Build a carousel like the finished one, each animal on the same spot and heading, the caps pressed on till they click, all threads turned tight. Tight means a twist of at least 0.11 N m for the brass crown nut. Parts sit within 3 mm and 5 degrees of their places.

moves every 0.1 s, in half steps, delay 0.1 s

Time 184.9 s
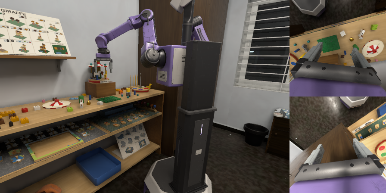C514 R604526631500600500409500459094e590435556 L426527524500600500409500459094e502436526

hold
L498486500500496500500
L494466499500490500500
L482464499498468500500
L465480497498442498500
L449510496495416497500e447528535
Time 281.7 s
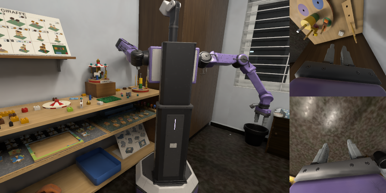C514 R730620529500600500486500599060e681500548 L479530682531593517453500588024e448474590

L453538574520406475500
L466552552518434483500
L481558531513462492500
L492542513
hold
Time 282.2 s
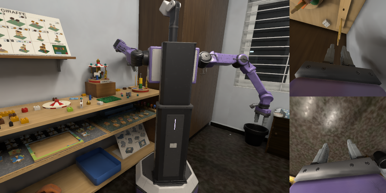C514 R730620529500600500486500599060e681500548 L473539692529587540419500559024e444476588

L500508500
L500504498500500500500
L500502498
hold
L500512498
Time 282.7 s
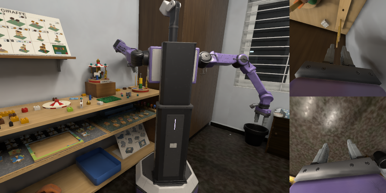C514 R730620529500600500486500599060e681500548 L473540692529587541419500558024e444476588

L497530494
L495554493
L495572495
L498576498
L500572500
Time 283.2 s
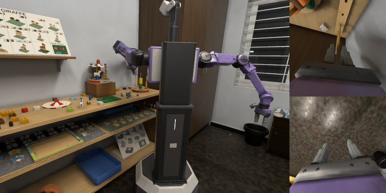C514 R730620529500600500486500599060e681500548 L472550691529587540419500558024e443480589

L500554500
L500532500
hold
hold
hold
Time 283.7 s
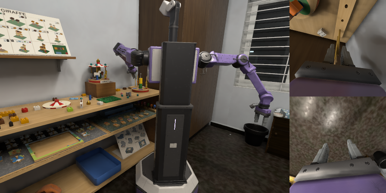C514 R730620529500600500486500599060e681500548 L472557691529587541419500558024e444483591

L500500500500500500476
hold
hold
hold
L500496500
L500476500e493498495
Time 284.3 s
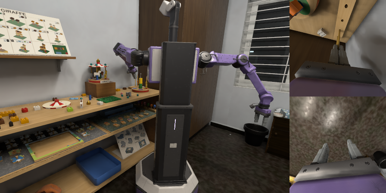C514 R730620529500600500486500599060e681500548 L472557691529587541419500558006e444483591

L499452496500502500500e490486487
L500424474500506500500
L502412445500512500500
L503426402500520500500
L503452366498528498500
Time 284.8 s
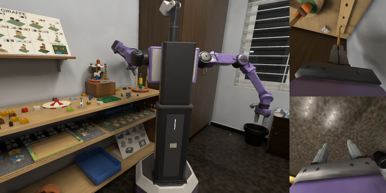C514 R730620529500600500486500599060e681500548 L472544685531587540422499562006e438476583

L503474342498534498500
L504484331498536498500e412508376
L507496339498536500500
L508508355498532500500
L508528396498524500500
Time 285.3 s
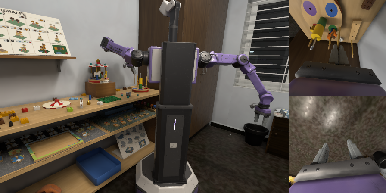C514 R730620529500600500486500599060e681500548 L473540653539587532438499578006e422476559

L505542439
L502538473
hold
hold
hold
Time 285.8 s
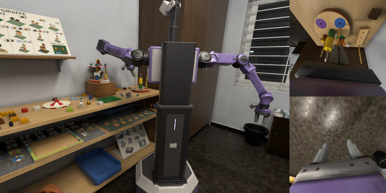C514 R730620529500600500486500599060e681500548 L474546646541587529443500582006e419480555

hold
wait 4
L500502498
L497506496
L495510495
L495512497
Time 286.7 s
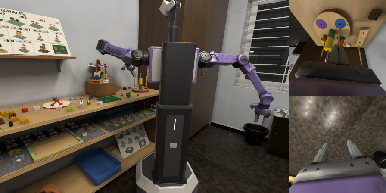C514 R730620529500600500486500599060e681500548 L473547645541587529443500582006e418480554

L498514498
L500514500
L500514500
L500514500
L500514500
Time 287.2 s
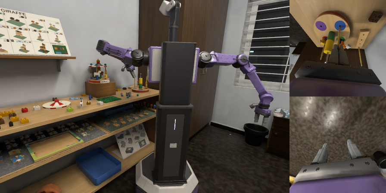C514 R730620529500600500486500599060e681500548 L473549645541587529443500582006e418481555

L500514500
L500514500
L500514500
L500512500
L500508500
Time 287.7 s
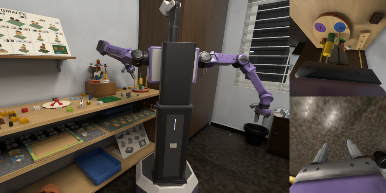C514 R730620529500600500486500599060e681500548 L473552645541587529443500582006e418482555

hold
hold
hold
L500506500
L500514500
L500520500
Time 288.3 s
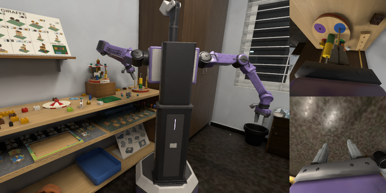C514 R730620529500600500486500599060e681500548 L473554645541587529443500582006e418482556

L500520500
L500516500
L500508500500500500514
hold
hold
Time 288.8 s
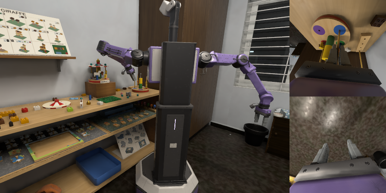C514 R730620529500600500486500599060e681500548 L473557645541587529443500582020e419482556

hold
hold
hold
hold
hold
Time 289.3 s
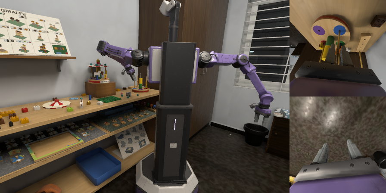C514 R730620529500600500486500599060e681500548 L473557645541587529443500582020e419482556

hold
L500480500
L500458498
L500424500e495492479
L501404504
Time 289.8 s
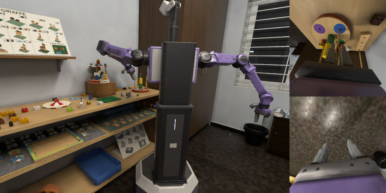C514 R730620529500600500486500599060e681500548 L473553645541587529443500582020e418482556

L503394534500494500500
L507400568500488500500
L511426608500482500500
L515454635500476500504
L518476651500474500500
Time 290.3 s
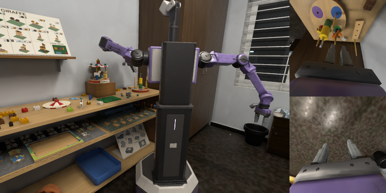C514 R730620529500600500486500599060e681500548 L474534659538587532436500577024e425472564

L517482657502472500500e589488618
L517486659502472500500
L516490655502472500500
L515512637502476500500
L514536613502480500500
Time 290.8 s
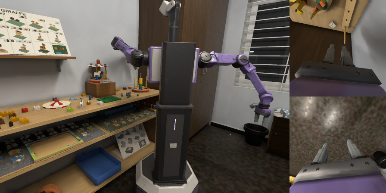C514 R730620529500600500486500599060e681500549 L477531690532587538423501564024e445472587

L508554574502486500500
L502556538
L498542512
hold
hold
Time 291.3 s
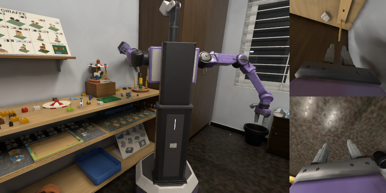C514 R730620529500600500486500599060e681500549 L478540699530587540419501559024e453479595

hold
hold
hold
L496522499
L496544499
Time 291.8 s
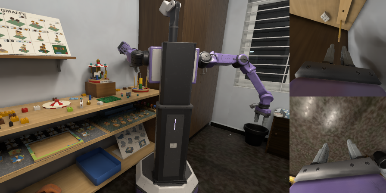C514 R730620529500600500486500599060e681500549 L478540699529587540419500559024e452479595

L496568499
L498576500
L500574500
L500566498
L500544498
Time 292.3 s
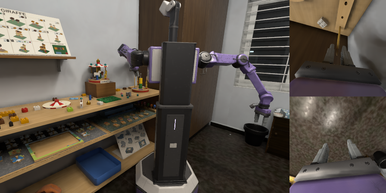C514 R730620529500600500486500599060e681500549 L478555699529587540419500559024e452485597

L500522500
hold
hold
hold
L500500500502500500476
hold
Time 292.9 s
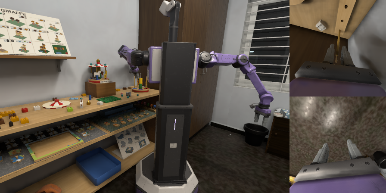C514 R730620529500600500486500599060e681500549 L478558699529587540419500559024e452487597

hold
hold
L500496500
L500476500
L503450495500502500500e493478493
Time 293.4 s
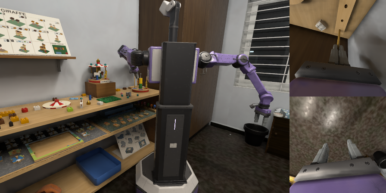C514 R730620529500600500486500599060e681500549 L478557699529586541419500559006e452486597

L519422481500516500500e485466484
L542408459500534500500e478458475
L573420426498558500500e471464472
L600440399498580500500
L617458380498594500500
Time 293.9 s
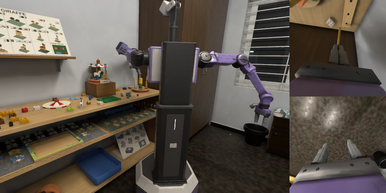C514 R730620529500600500486500599060e681500548 L488542690538587532437500578006e448479592

L622466374500602500500
L624468371498604498500
L621468370498604498500
L621468370498604500500
L617470370500602500500e531498519
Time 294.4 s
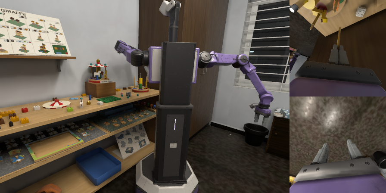C514 R730620529500600500486500599060e681500548 L512535664549587499503500600006e447477591

L610476375500598500500
L600486387498590498500
L574508416498568498500
L546528446498542498500
L520530475
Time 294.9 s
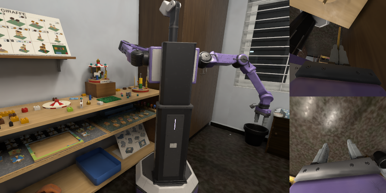C514 R730621529500600500486500599060e681500549 L531534644541587472556500583006e455477595

L507520491500508500500
hold
hold
hold
B500500501
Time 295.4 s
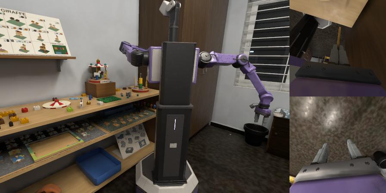C514 R730620529500600500486500599060e681500549 L532536643540587471559500581006e455478596

B500500509
B500500524
R498498502 B500500543
R499498504 L496500501 B500500557
L494500501 B500500566
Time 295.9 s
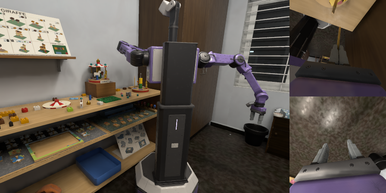C514 R728621548500600500475500597060e677500563 L519536641543587475550500587006e448478586

R499498504 B500500569
B500500567
B500500560
R500500498 B500500548
B500500533
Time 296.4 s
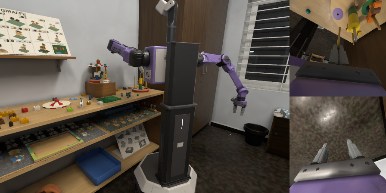C514 R717620589500600500454500589060e664500591 L492536631548587486529500596006e435478561

R501500496 B500500515
R503502495 L504500499
hold
hold
L500500500
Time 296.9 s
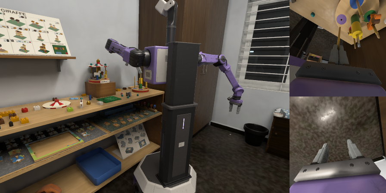C514 R715621592500600500452500588060e662500593 L490536629548587487526500596006e434478558

hold
hold
hold
L502498500500490500500
L502502502500480500500
L503522504500460500500
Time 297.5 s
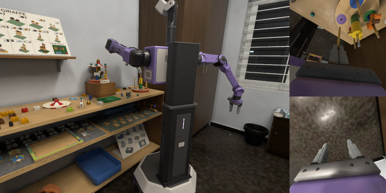C514 R715621592500600500452500588060e662500593 L490536630548587488524500597006e434477558

L503548504500448500500
L503560504500450500500
L500556502500462500500
L500538502
L500520500500490500500
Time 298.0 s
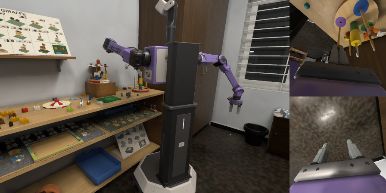C514 R715620592500600500452500588060e662501593 L490545630549587503494500600006e431478554

hold
hold
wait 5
L498502500
L496506501
L494510501
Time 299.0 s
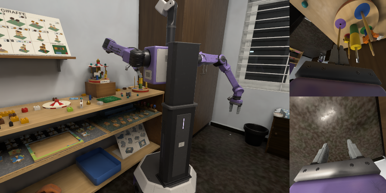C514 R715620592500600500452500588060e662500593 L490547630549587504492500600006e430478554

L496512501
L496514501
L498514498
L500514498
L500514498
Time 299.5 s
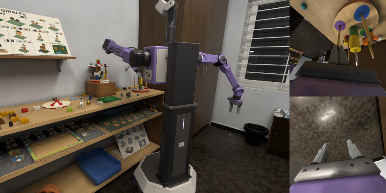C514 R715620592500600500452500588060e662500593 L490549630549587504492500600006e430479554

L500514500
L500514500
L500514500
L500514500
L500510500
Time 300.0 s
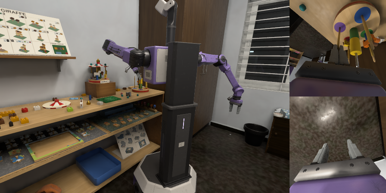C514 R715620592500600500452500588060e662500593 L490552630549587504492500600006e430480555

L500506500
hold
hold
hold
hold
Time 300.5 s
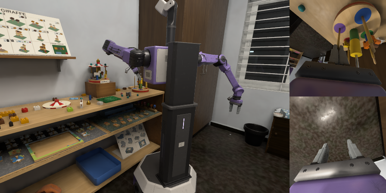C514 R715620592500600500452500588060e662500593 L490553630549587504492500600006e430481555

hold
hold
hold
L500508500
L500514500
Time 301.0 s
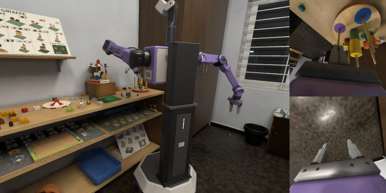C514 R715620592500600500452500588060e662500593 L490553630549587504492500600006e430481555

L500520500
L500520500
L500516500
L500508500500500500514
hold
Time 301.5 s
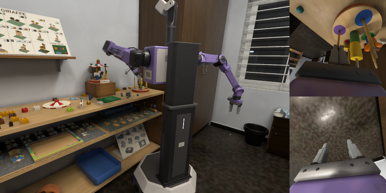C514 R715620592500600500452500588060e662500593 L490557630549587504492500600009e430482556

hold
hold
hold
hold
hold
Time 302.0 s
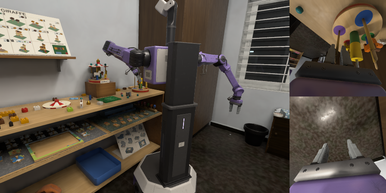C514 R715620592500600500452500588060e662501593 L490557630549587504492500600020e430482556

hold
L500480500e497498496
L500456500
L498422500
L493402495501502504500
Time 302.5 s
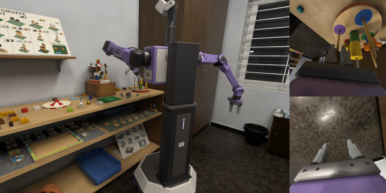C514 R715620592500600500452500588060e662500593 L490553630549587504492500600020e430480554

L465420473499510522500
L431458446499520545500
L399510425500528565500e497446458
L381548413502534577514e495454456
L373570411506534580500e491466457
